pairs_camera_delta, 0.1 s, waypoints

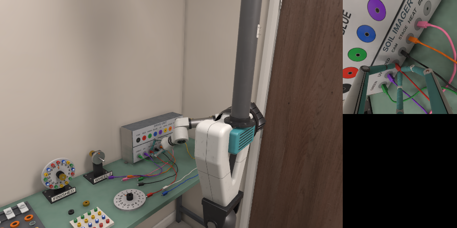R -114 246 1449, -57 43 69, 44 88 -18, 16, tips 0 -22 199, 5 7 198, -10 6 198. Base. Camera 716, 2 -96 -29

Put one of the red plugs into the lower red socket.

position x=-8 y=-5 z=+7 rotation rx=+0.6 ry=-0.2 rz=+0.5 grip=+2 thumb thumb_x=+0 thumb_y=+0 thumb_z=-1 index index_x=-15 index_y=-18 index_z=-8 middle middle_x=+18 middle_y=-12 middle_z=-7 | base forward=+0 left=+0 turn_left=+0.0
